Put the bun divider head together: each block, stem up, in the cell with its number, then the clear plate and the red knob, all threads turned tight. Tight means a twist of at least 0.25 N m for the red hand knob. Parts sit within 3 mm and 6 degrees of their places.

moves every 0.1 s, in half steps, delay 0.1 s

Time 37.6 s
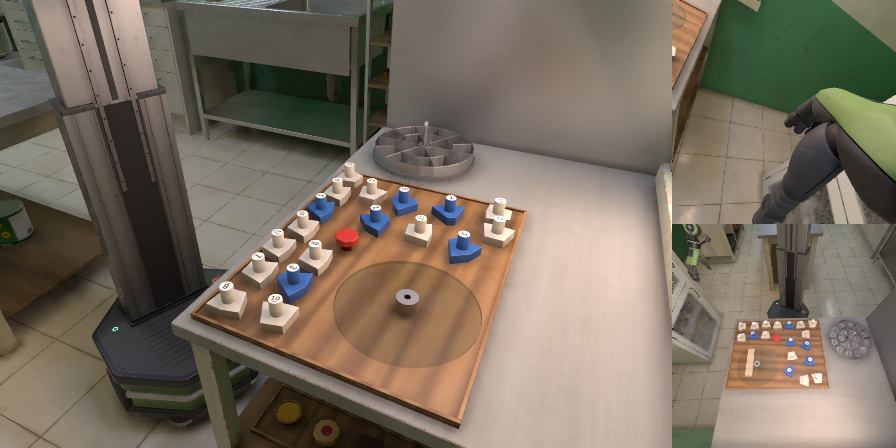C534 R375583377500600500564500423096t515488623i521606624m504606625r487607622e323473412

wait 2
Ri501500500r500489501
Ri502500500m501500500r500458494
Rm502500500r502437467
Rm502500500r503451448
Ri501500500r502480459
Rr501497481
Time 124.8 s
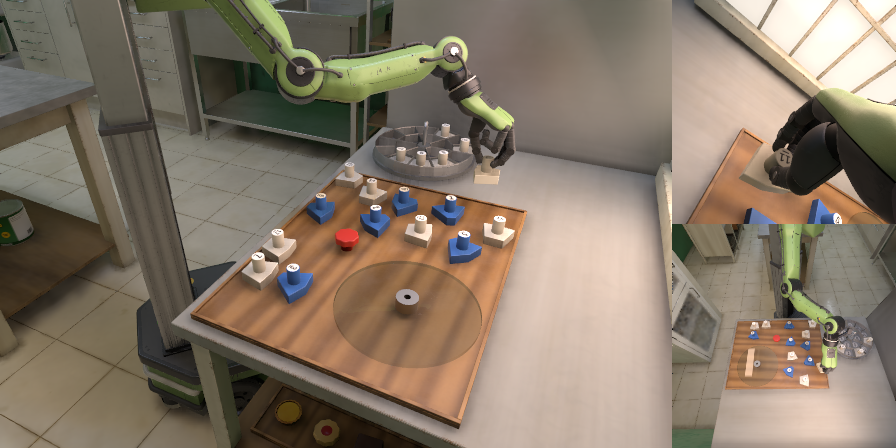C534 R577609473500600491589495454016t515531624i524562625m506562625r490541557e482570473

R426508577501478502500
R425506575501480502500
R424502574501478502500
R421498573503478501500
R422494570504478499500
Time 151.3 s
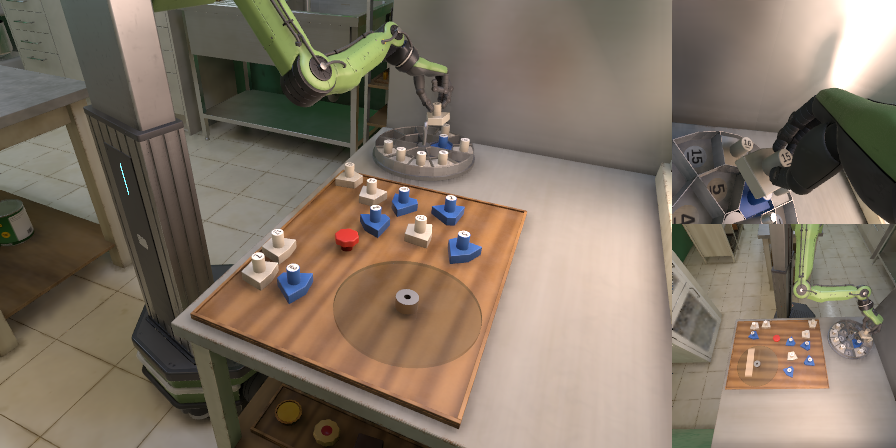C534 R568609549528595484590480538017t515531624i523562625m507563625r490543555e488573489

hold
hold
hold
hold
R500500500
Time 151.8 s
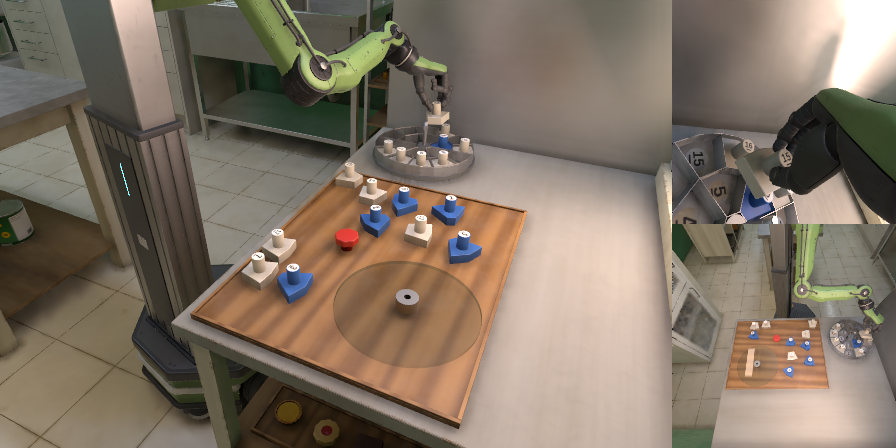C534 R568609551528595484590480539017t515531624i523562625m507563625r490543555e488573489

hold
hold
R494502528500492500500
R490506557499486503500
R488518570501484504500
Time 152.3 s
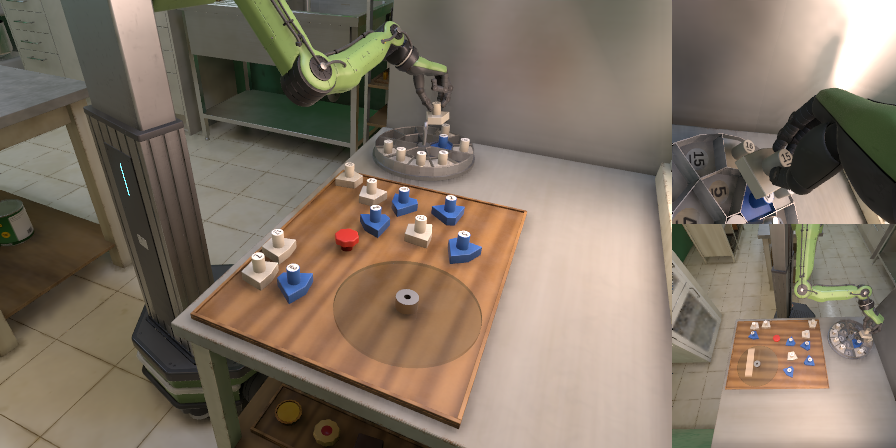C534 R568610554528595485589480542017t514531624i523562625m507563625r490543555e487576494

R490530564501484504500
R495542539501490504500
R499544513501496504500m499494497
R500530500
hold
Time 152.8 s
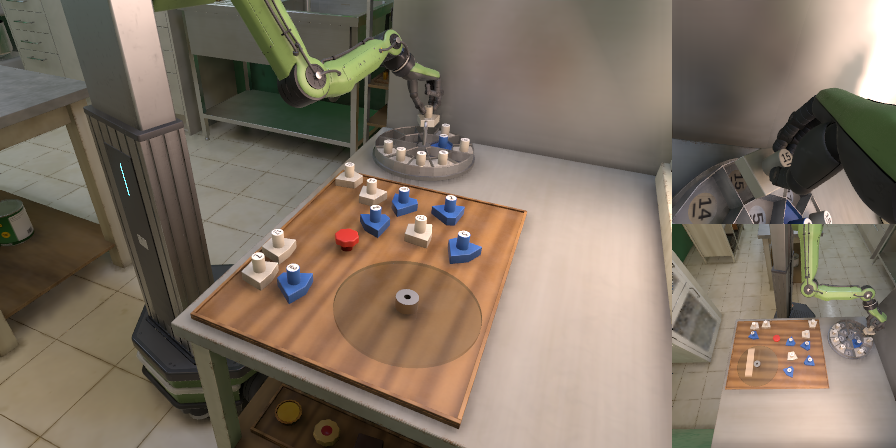C534 R566619565525596488585484550017t514531624i523562625m506563625r490543555e484580503

hold
hold
R498504501501500502500
R498510501
R498514501501500502500
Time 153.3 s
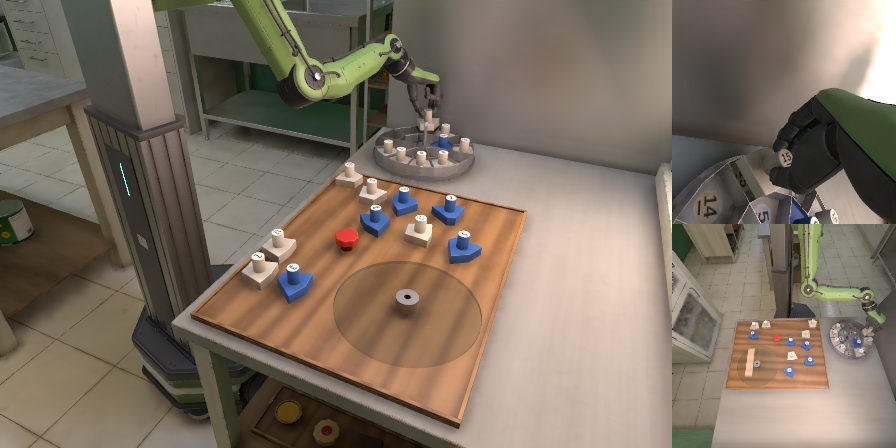C534 R566620565524596488585484550017t514531624i523562625m506563625r490543555e484580503

R498516501501500502500
R500520500501500502500
R500526500501500502500
R500526500501500502500
R500522500501500502500
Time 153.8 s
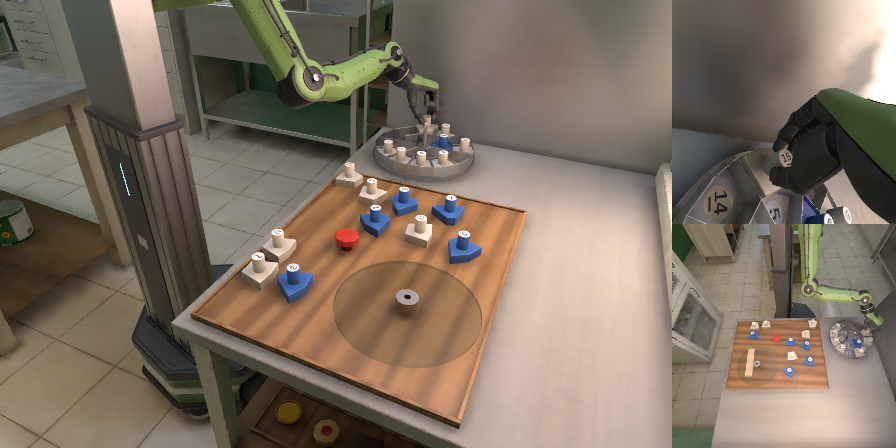C534 R566626565523597489586485550017t514531624i523562625m506563625r490543555e483581505

R500512500
hold
hold
Rt500505499i500498499m500497499
Rt500499500i500499500m500499500
Rt500498500i500502500m500501500
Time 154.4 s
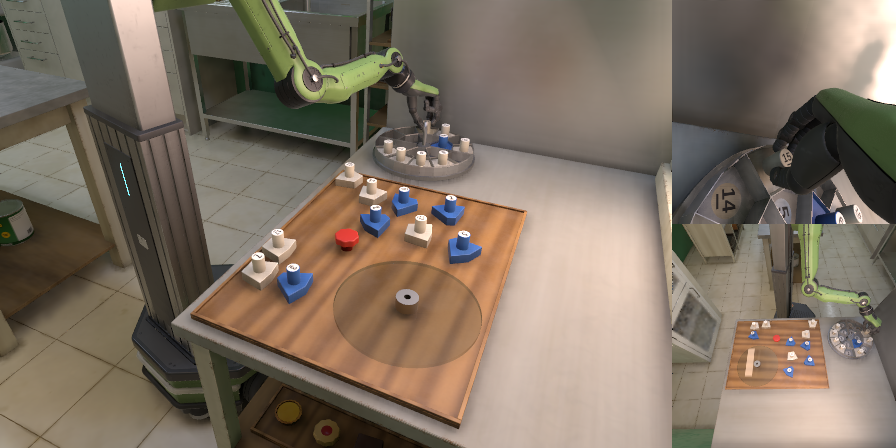C534 R566628565522597490586486549019t514530624i524563625m506564625r490543555e483581505

Rt500497500i500503500m500503500
Rt500497500i500504500m500504500
hold
Ri500502500m500501500r500499502
Rt501499500r500499505
R501482497t501499500i500501500r500499505
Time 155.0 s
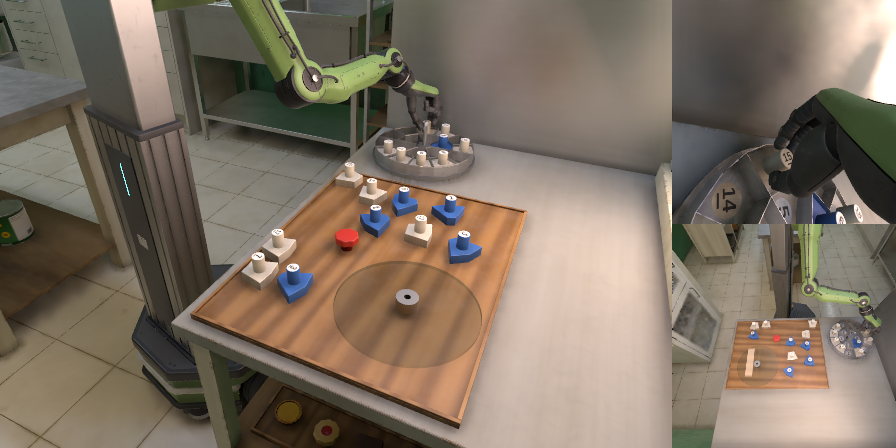C534 R566628565522597489586486549026t514527624i524567625m506568625r490542558e483581505

R501454494499500496500t501499500m501501500r500499506
R503436479503496486500i500501500r500499505
R503438457509490477500r500499504
R508446447515486471500t500499500
R519456452519480474500r500500501
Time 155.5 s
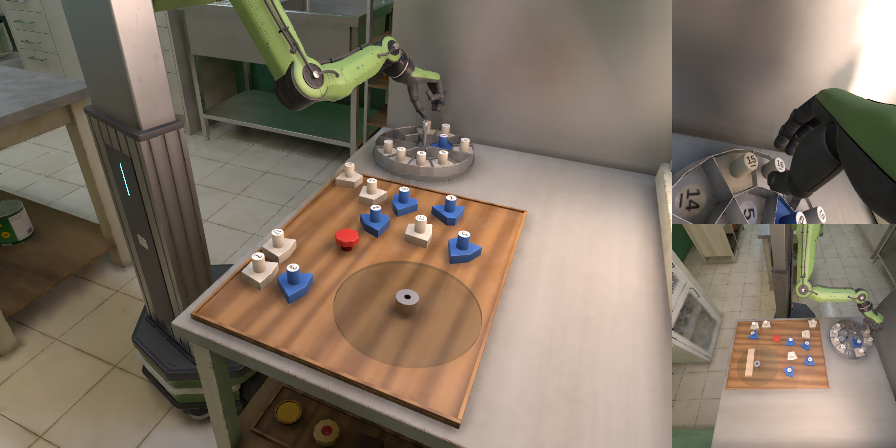C534 R568614558537593496579470553028t515526624i524568625m507569625r490540565e484575488

R536472450515480478500r500500501
R555492435506486484500
R561504417498490489500
R550510405494492494500
R532512395492488498500
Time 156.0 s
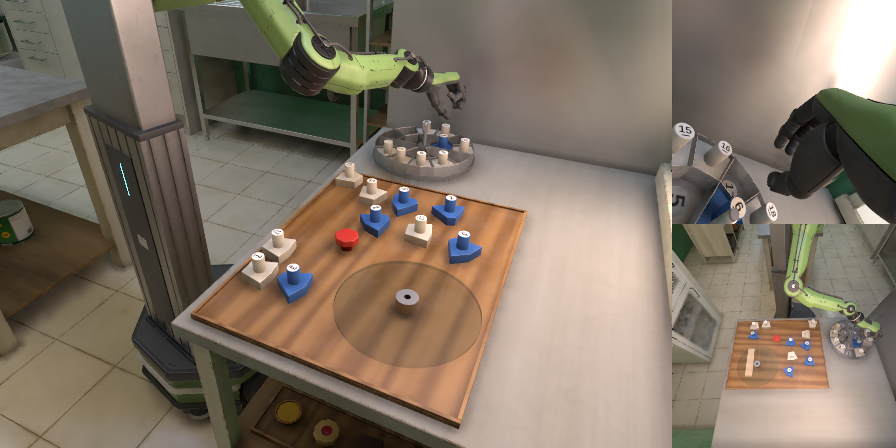C534 R580611539549587506567458561028t515525624i524568625m507569625r490540566e491558470

R515512392488482503500
R498510398486476507500
R483510413487472513500
R469510427490470518500
R461510437494470523500
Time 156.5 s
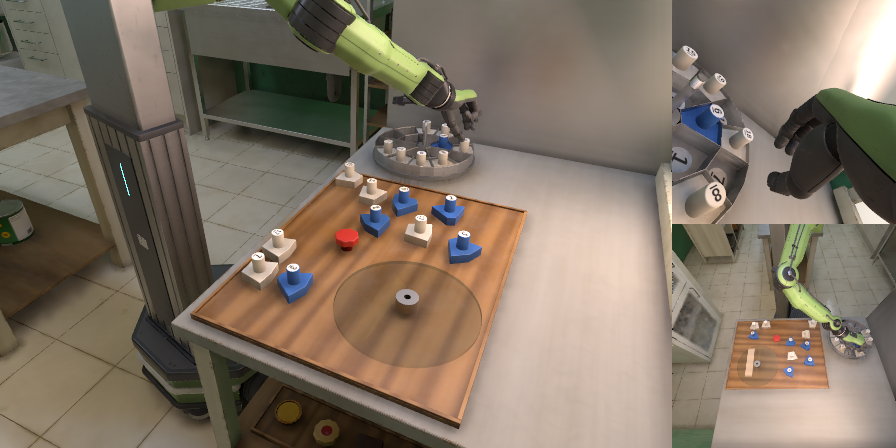C534 R579615513540592507554471579028t515525624i524568625m507569625r490540566e498535459

R455508443495470525500
R454508444498472525500
R452506438502474525500
R450500428506476524500
R448496417511478521500
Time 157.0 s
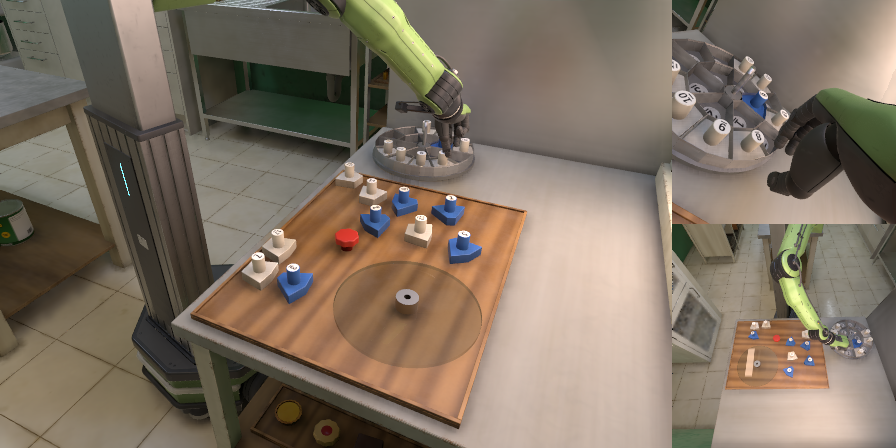C534 R566617497515598515537481591028t515525624i524568625m507569625r490540566e501524458

R448494410517484515500
R441496407518488510500
R435500409519492507500
R426502417514492507500
R418504427508492512500
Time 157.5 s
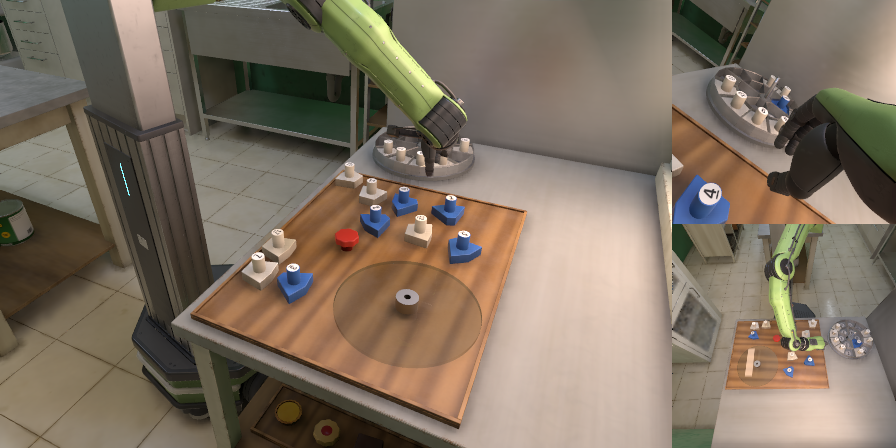C534 R549616473504595531530470591028t515525624i524568625m507569625r490540566e493531453

R420502440499490517500
R431496457494490520500
R453494476495492518500
R478496493497496509500
hold
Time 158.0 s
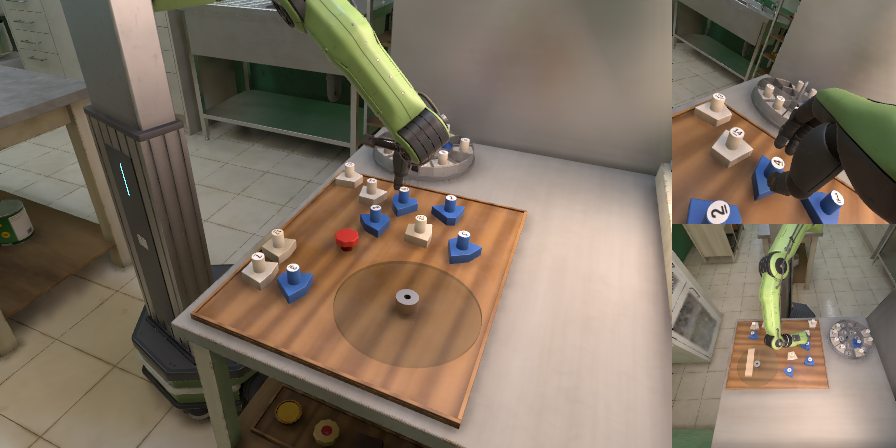C534 R534616463489595529527475593028t515525624i524568625m507569625r490540566e491529451

hold
R500500500
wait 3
R499500498
hold
hold
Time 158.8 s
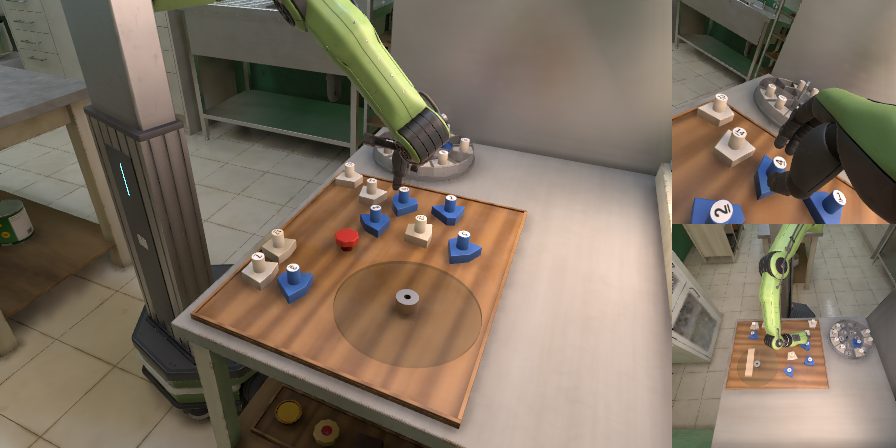C534 R534616462489595528527476593028t515525624i524568625m507569625r490540566e491528451

hold
B500500505
B500500516
B500500528
R501498504 B500500529
B500500517
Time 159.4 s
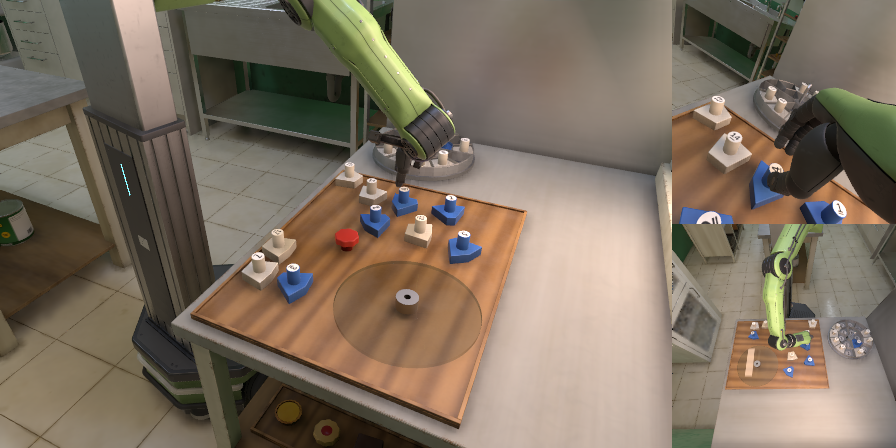C534 R537616470487595528522475594028t515525624i524568625m507569625r490540566e496528457

R500500500
hold
R498500497
hold
hold
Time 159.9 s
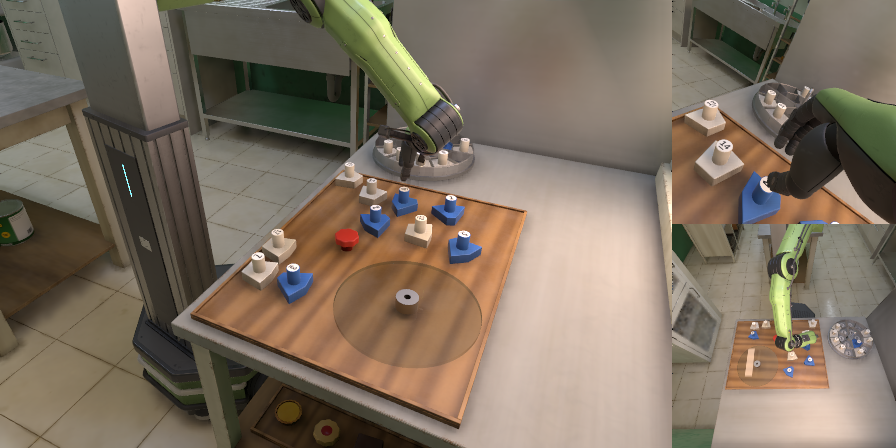C534 R538616472487595527520476595028t515525624i524568625m507569625r490540566e496528457

R500520500493500493500t500497500i500503500m500503500
R500540500488502486500
R498548501486502483500
R500544500486504483500
R500538500488504486500
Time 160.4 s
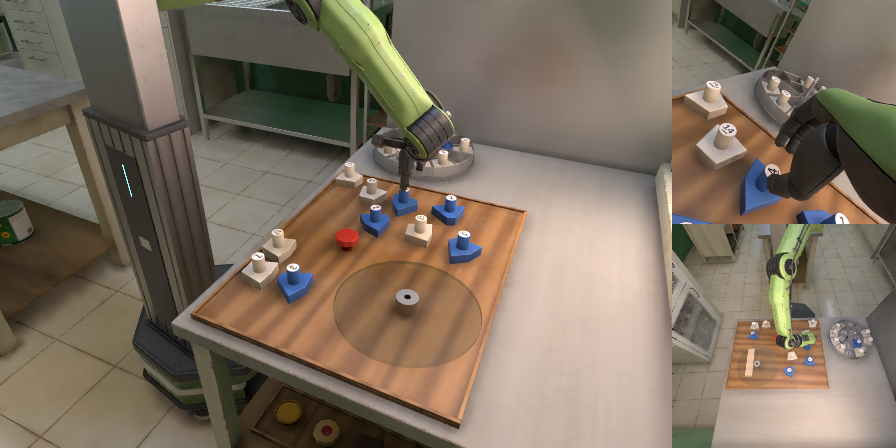C534 R539624472497598520519481596034t515523624i524571625m507571625r490540566e494530456

R498530501493506490500
R498516501
hold
hold
Rt500504500i500497500m500496500
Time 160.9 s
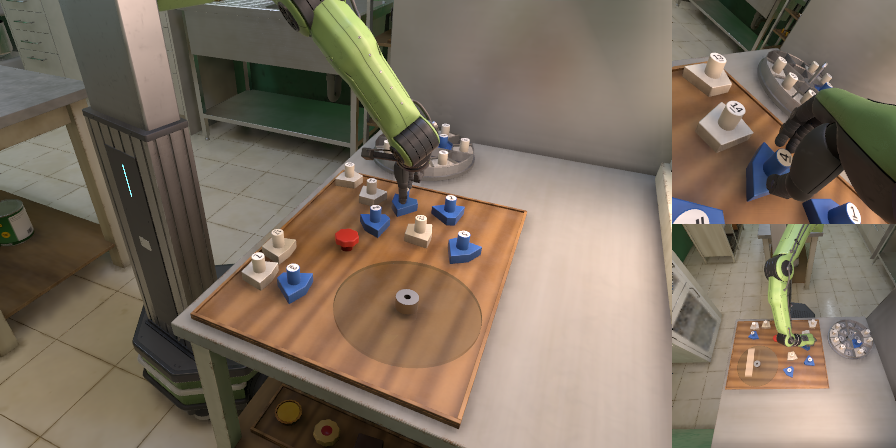C534 R539629472503599516522484596034t515522624i524571625m507571625r490540566e492531455

Rt500510500i500490500m500489500
R500500500t501504500i500499500m500498500
Rt500501500i500499500m500498500
Rt500503500i500496500m500496500
Rt500503500i500496500
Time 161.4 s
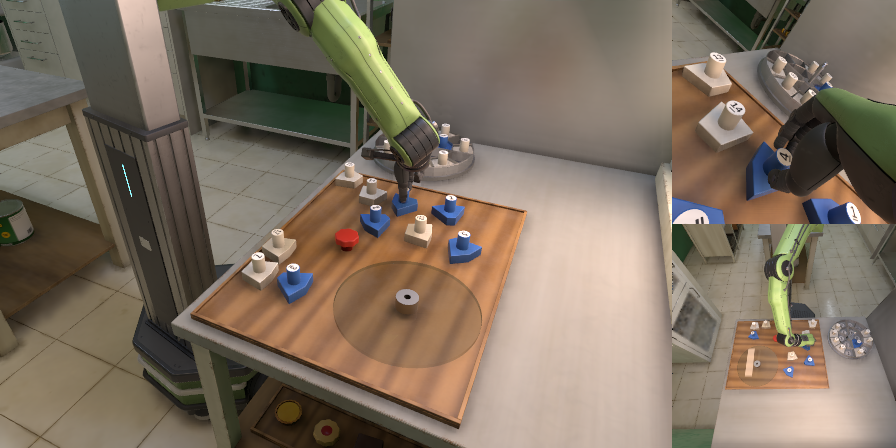C534 R539629472503599515522484596022t515529624i524565625m507564626r490540566e492531455

Rt500504500i500495500
Rt500504499i500499500m499498499
Rt501510497i499496498m499495497r500500498
Rt502516495i499493497m499492496r500500497
Rt501516495r500500497
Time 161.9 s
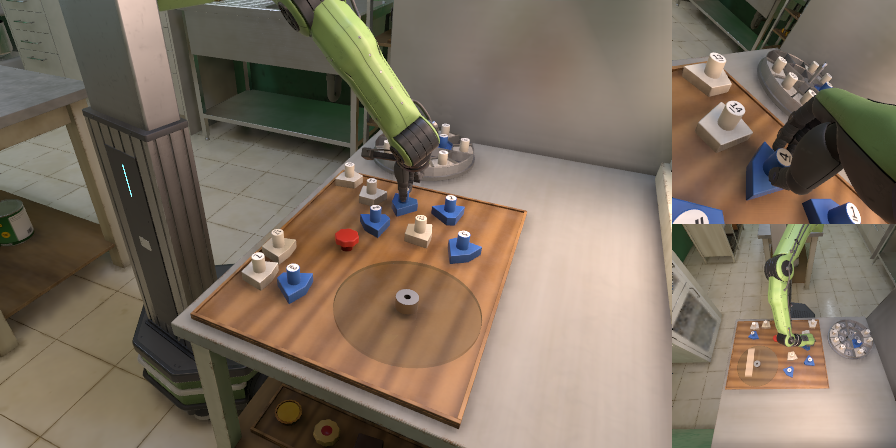C534 R539629472503599516522484596016t515531624i524562625m506562625r490540564e492531455

Ri499493498m500492497r500500497
Rt500510497i499495499m500495498r500500497
Rr500500497
Rr500500497
R500498500r500501497
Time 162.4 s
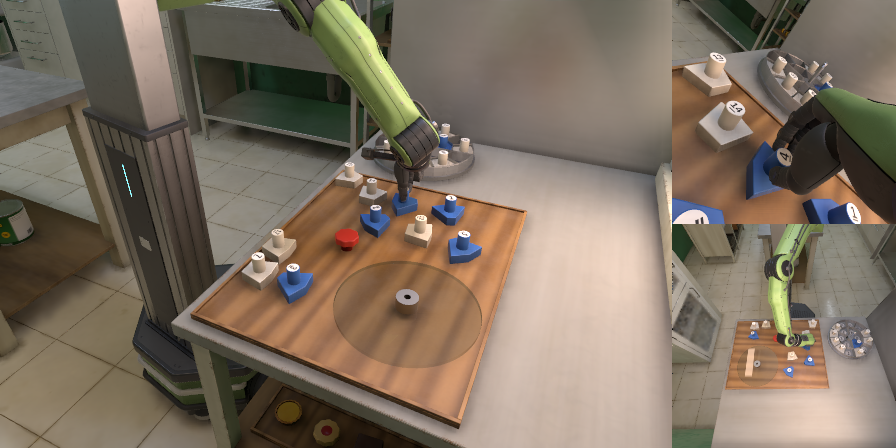C534 R539629472503599516522484596016t515531624i524562625m506562625r490540559e492531455

R500490500e500490500
R500474500e500474500
R498458501r500501498e503460501
R498446501e503452501
R498442501e504450502
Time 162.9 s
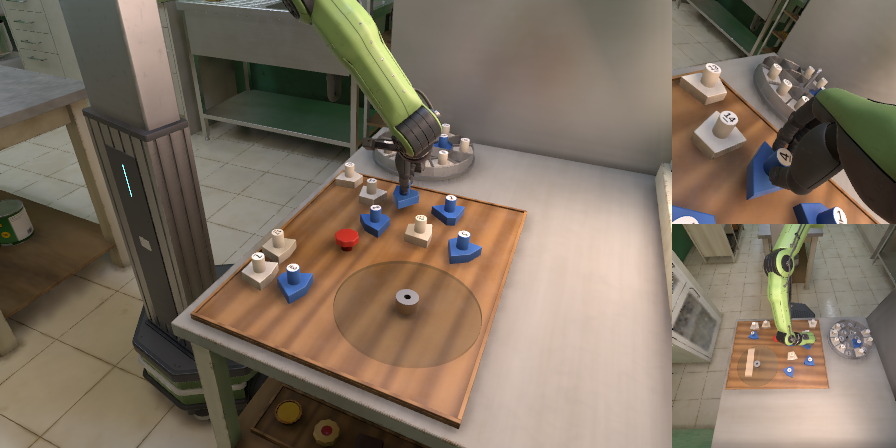C534 R539622472502599516521484596016t515531624i524562625m506562625r490542556e493524455

R498446501e503452501
R497456502e500456500
R497472502t501512496i499494498m500494498r499501500e496466498
Rt501515496i499493498m500493498
Rt501516495m500492497
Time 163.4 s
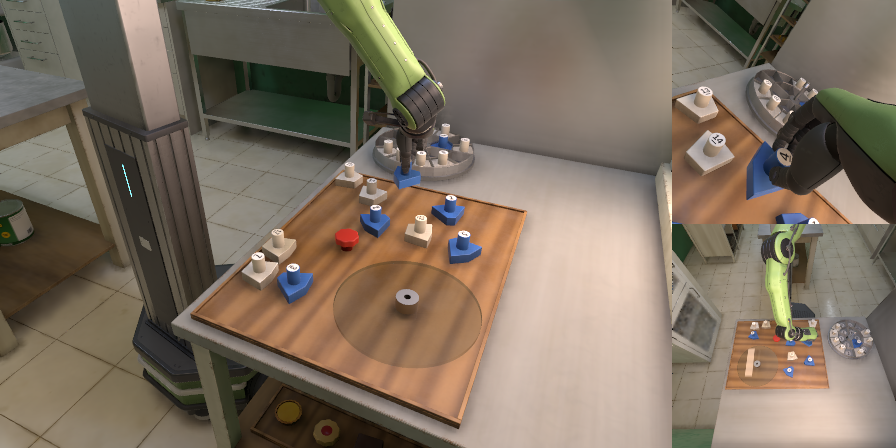C534 R539612472503599515522484596016t515531624i524562625m506562625r489543556e492514455

Rt500511497i499495499m500494498
Rt500510497m500495498
hold
R508496509
R526490528499504503500
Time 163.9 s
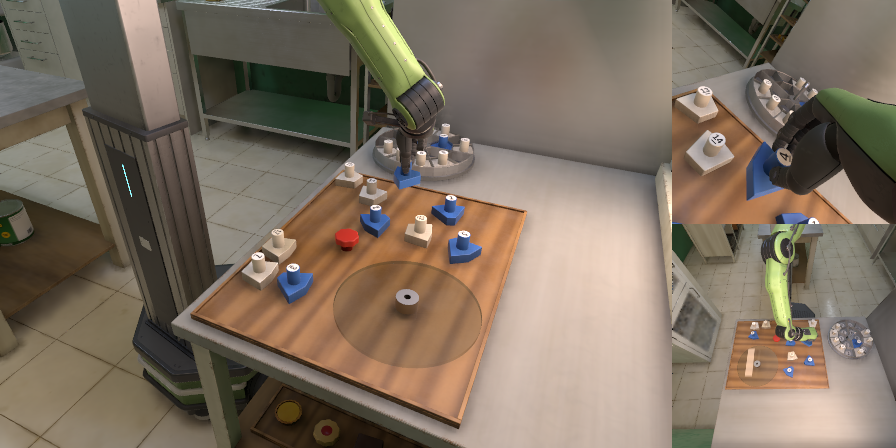C534 R539612472503599516522484596016t515531624i524562625m506562625r489543556e493514456

R544488552501510504500
R554490575499516503500
R555494588501518502500
R553494592500522500500t501512497i499494498m500494498
R550492591500524500500t501514496i499493498m500493497
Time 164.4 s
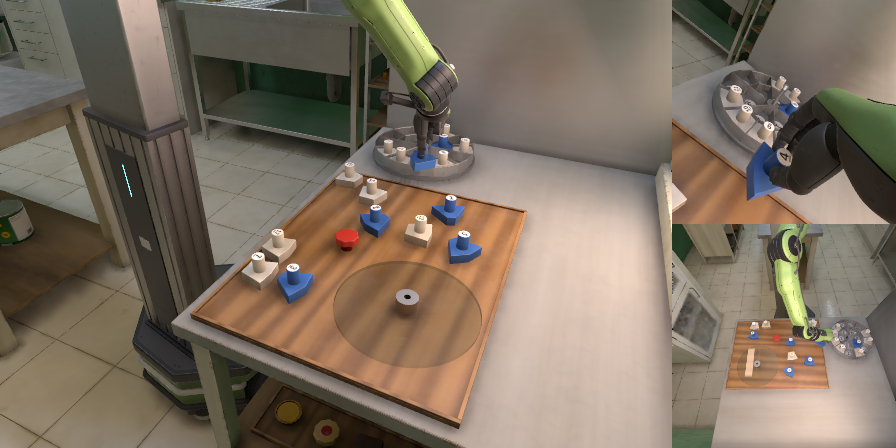C534 R553610492502599515536485592016t515531624i524562625m506562625r489543556e499512460

R550484594501526497500t501516495i498492497m500492497
R547478594501526497500
R544470593499528496500t501515495
R537468593501528494500i499493498
R528466594503530493500
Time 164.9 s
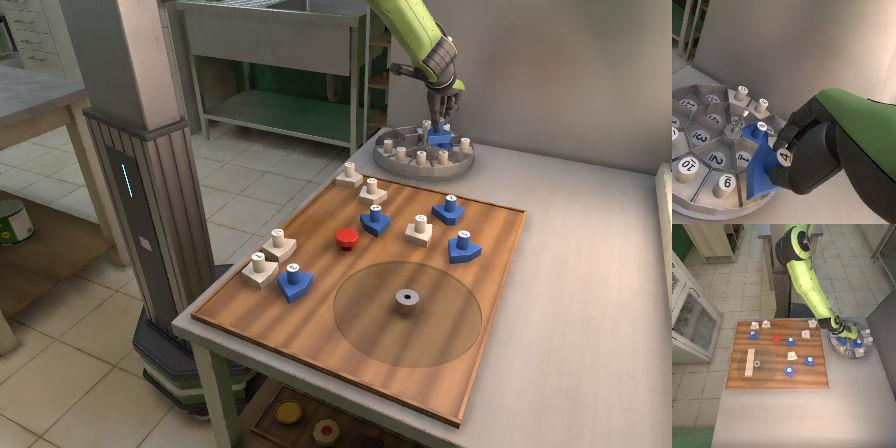C534 R565604517508599514557484581016t514531624i523562625m507562625r489543556e505509464

R515468588503532491500
R499472579503532491500
R483482569505532489500
R468492561503534491500
R460498555503534491500
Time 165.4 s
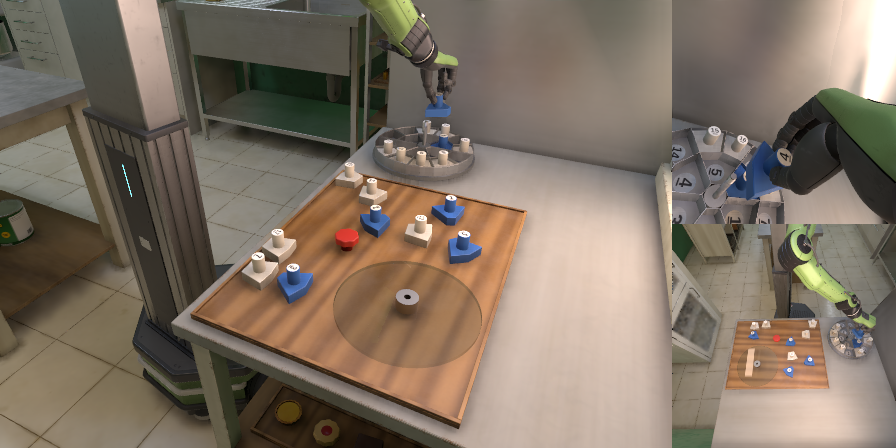C534 R564598537520597513577476559016t515531624i524562625m507562625r489543556e502516464

R454506554502534496500
R457514552500534500500
R467518548498530504500
R479518538499520506500
R490510518501510504500
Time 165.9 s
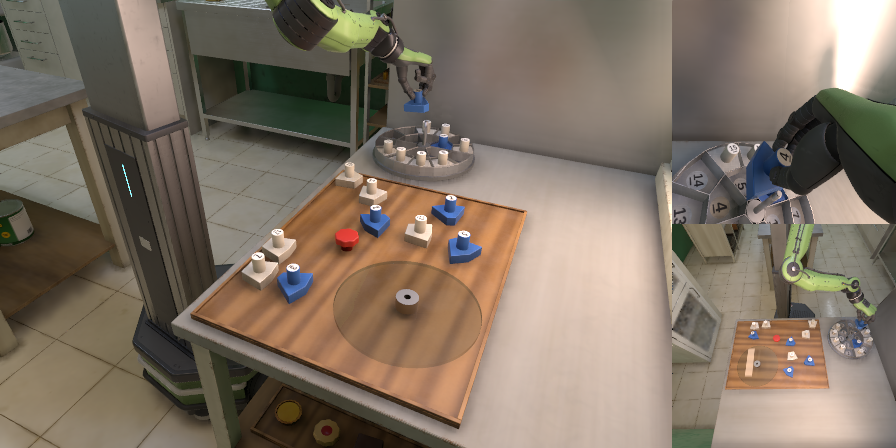C534 R554601550522597507590476536016t515531624i524562625m507562625r489543556e487544472

R498504504
R499500498500500500500
hold
R500508500
R500530500499500503500
